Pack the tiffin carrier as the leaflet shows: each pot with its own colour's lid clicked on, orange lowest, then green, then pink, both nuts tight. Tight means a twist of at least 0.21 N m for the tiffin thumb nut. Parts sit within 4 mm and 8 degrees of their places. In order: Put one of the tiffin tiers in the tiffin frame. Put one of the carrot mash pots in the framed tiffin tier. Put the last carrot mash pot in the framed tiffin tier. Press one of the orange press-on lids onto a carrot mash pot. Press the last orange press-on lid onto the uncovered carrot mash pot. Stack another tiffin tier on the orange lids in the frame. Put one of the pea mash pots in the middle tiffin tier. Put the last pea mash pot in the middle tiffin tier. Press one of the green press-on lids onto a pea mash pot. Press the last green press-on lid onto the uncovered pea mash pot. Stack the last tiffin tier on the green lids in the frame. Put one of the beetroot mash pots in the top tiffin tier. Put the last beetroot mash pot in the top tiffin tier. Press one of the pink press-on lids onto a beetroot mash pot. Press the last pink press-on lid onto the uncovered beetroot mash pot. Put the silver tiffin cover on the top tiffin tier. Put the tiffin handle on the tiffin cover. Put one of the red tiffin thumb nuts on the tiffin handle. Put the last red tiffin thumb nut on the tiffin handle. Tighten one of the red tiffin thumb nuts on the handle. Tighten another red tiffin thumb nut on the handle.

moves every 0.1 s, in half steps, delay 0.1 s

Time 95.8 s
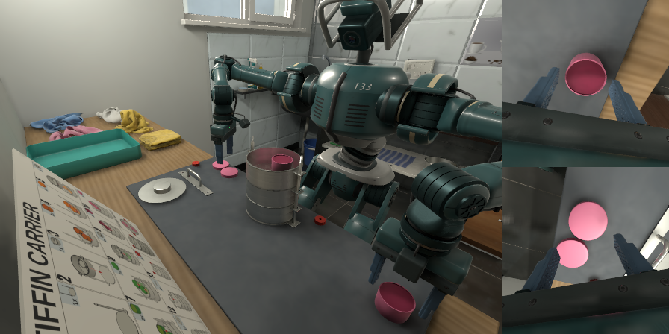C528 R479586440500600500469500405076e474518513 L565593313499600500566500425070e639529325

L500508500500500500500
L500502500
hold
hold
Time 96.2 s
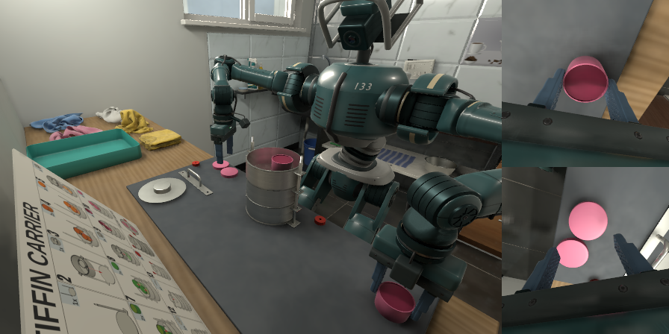C528 R479586440500600500469500405076e474518513 L565594313500600500566500425056e638529325

L500474500500500500490
L500442500
L496412504
L492400508
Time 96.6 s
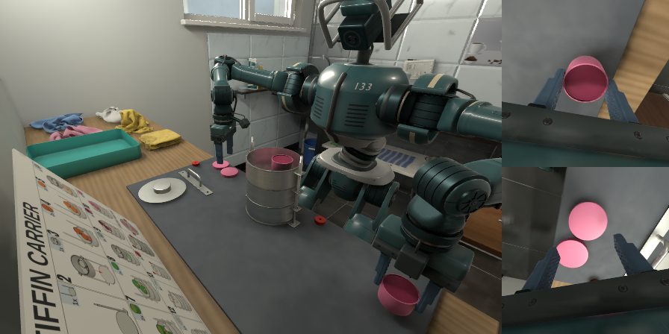C528 R479586440500600500469500405076e474518513 L565584313500600500566500425056e639526326

L483398519e484462501
L471404531
L460412546
L450426558
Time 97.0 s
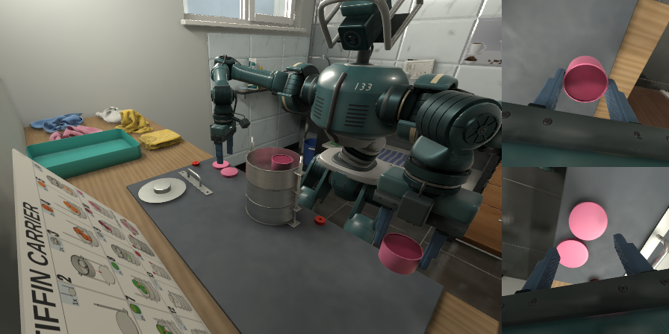C528 R479586440500600500469500405076e474518513 L559563319500600500566500425056e634519326

L443442566
L437454573
L435460577e432462507
L435462577
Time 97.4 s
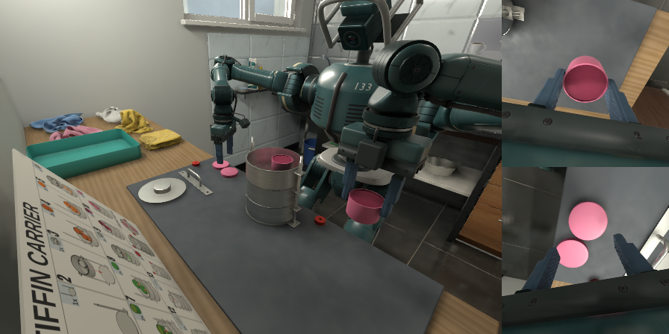C528 R479586440500600500469500405076e474518513 L547553335500600500566500425056e620512326

L435462577
L435464577
L433462577
L433462577e423466533
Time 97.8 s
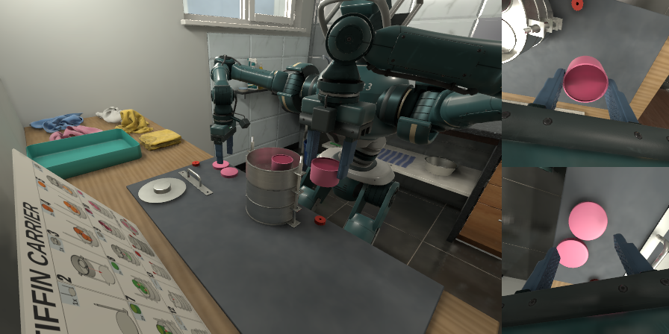C528 R479586440500600500469500405076e474518513 L533545351500600500566500425056e604505330

L435462577e426464539
L435464577e426468543
L433470579e426474547
L435486577e428484549
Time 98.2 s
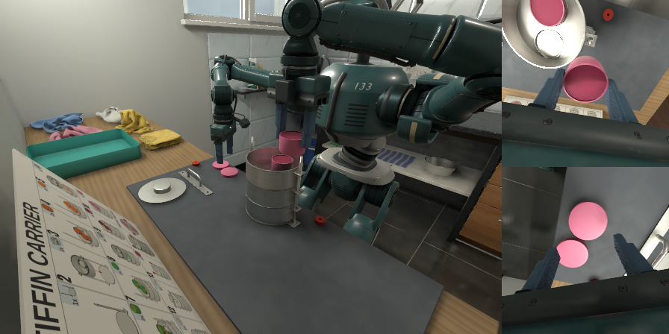C528 R479586440500600500469500405076e474518513 L519537368500600500566500425056e587498340

L445524566e441504536
L456558552e453520522
L475572529
L490562512
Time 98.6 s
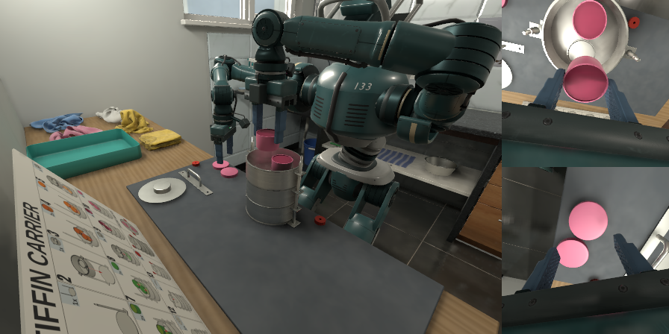C528 R479586440500600500469500405076e474518513 L510547379500600500566500425056e577501346

L498536502
hold
L502500500
hold
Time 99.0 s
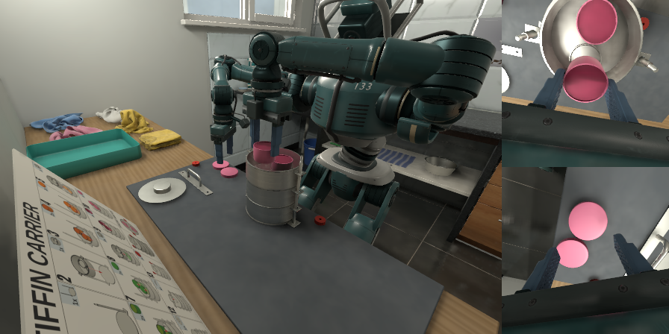C528 R479586440500600500469500405076e474518513 L510551379500600500566500425056e576503345

R502502498 L500504500
R512510488500500498500 L500522500
R521522477 L502542500
R519542481e491502466 L502554500
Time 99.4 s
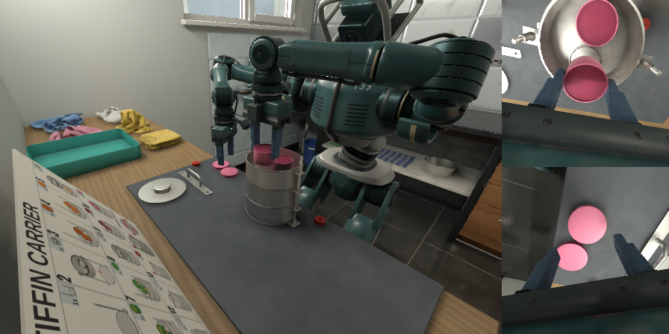C528 R481588437501600500469500405076e473518510 L510556379500600500566500425056e576505344

R510558492 L502554500
R504554498500500500500 L500544500
R500538500500500500479 L500528500
R500520500 L500514500
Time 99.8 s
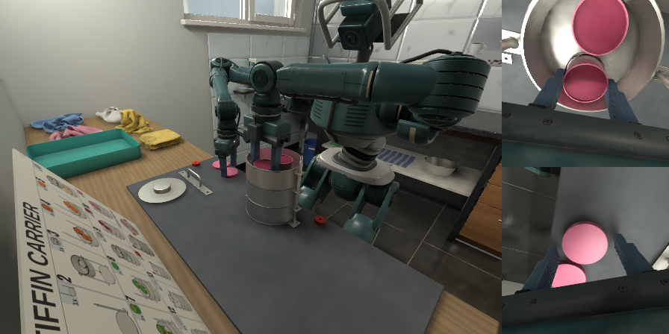C528 R482599436501600501469501405071e471520506 L510565379500600500566500425056e576509342

R500508502
L500502500
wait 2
R500502500500500500490 L500502500500500500514
R500498500 L500500500500500500510
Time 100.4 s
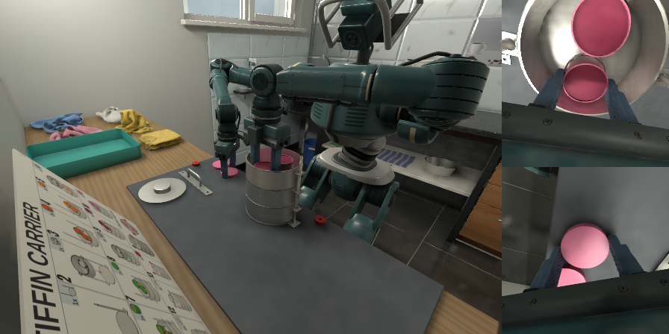C528 R482600436501600500469501405063e471521506 L510565379500600500566500425056e575510342

R500472500500494500500
R500440500500486500500 L500494500
R500412500500478500500 L500470500
R502398500500472500500e512462510 L502442498500500502476
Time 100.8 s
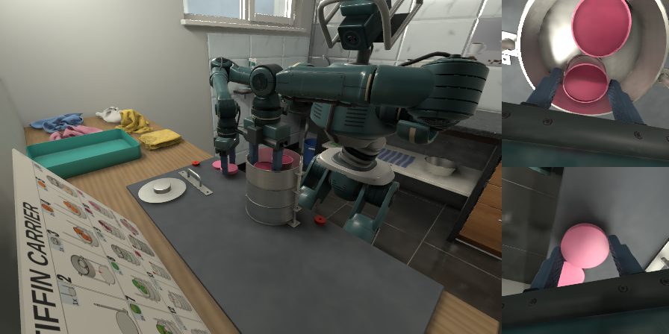C528 R482591436501600500475500403062e472518509 L510565379500600500566500425066e576509343

R510392494502468500500 L508418494500498502500
R521396487502466500500 L523410485e528454501
R541408476502464500500 L547428470500498498500e551464484
R559420466500462500500 L570454455500496498500e571480467
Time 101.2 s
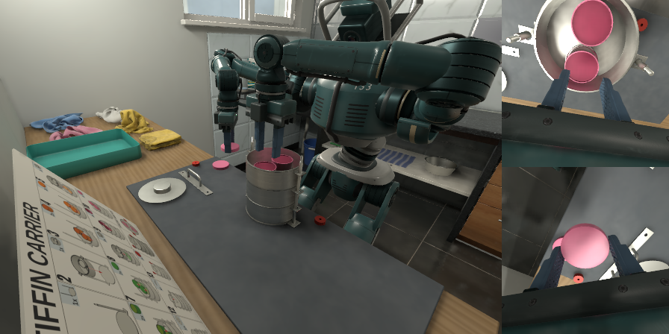C528 R485569434501600501499501400062e474509507 L513548377499600500567501426042e582501342

R576440455500464500500 L584482445502496500500e584500455
R586458448500466500500 L588500442e590510454
R588472444500468500500 L588510442500498500500e592516460
R588478438500470498500 L590512446e595520466
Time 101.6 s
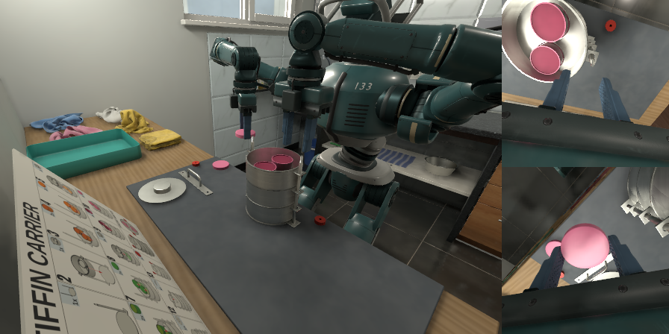C528 R502557424500600501525501403062e475499492 L531545366499600501569501427042e601502332

R579478427500470498500 L594514454500498498500e597524472
R567476417500468498500 L595520466500496498500e599526478
R552474408500468500500 L582544489500496498500e579530485
R538476402498468500500 L562570509500496498500e558536488
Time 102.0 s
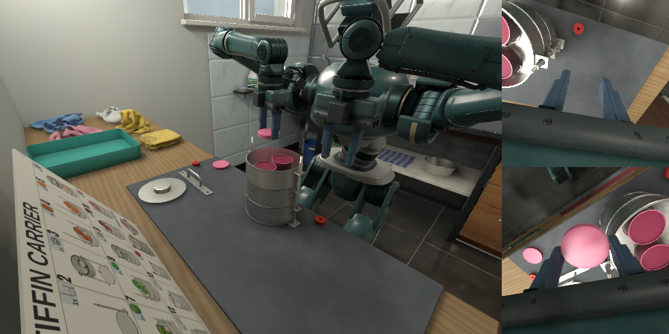C528 R517552408500600502546502411062e481493470 L550549357499600500570501429042e621508327

R524492411498470500500 L539590512e534540489
R515510425498470500500 L520600507500498500500e516540491
R506528456498478500500 L508606504500498500500e506542490
R499534484500490500500 L504602502e498538492
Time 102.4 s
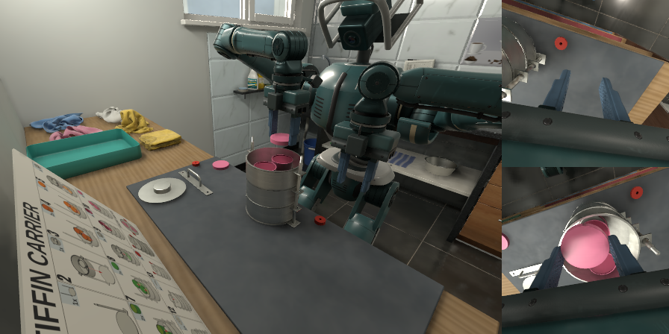C528 R522552391500600501565501424062e485495455 L558568359499600500572500430042e625516325

R498524500 L500586502500498500500
L500566502
R500500500498500500500 L500534502
L500510500
